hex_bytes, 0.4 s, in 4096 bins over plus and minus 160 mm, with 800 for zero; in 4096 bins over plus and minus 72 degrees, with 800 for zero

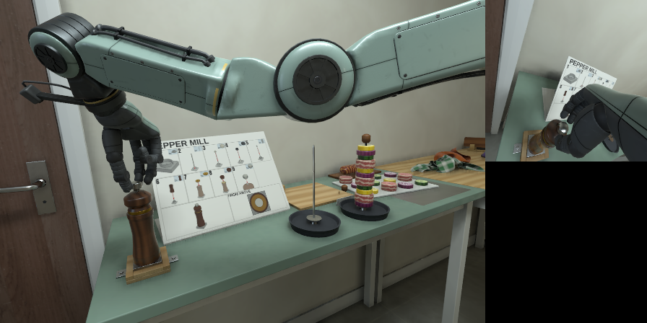R -236 117 484, 0 100 0, 19 0 98, 35, tips 19 29 149, 31 83 150, 8 83 150, -13 49 80. Base. Camera 325, -1 19 98, 100 6 0

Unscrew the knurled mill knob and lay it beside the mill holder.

8057FC7FD7FC800806C1480383B8058007D48008007C8800800800800800800800
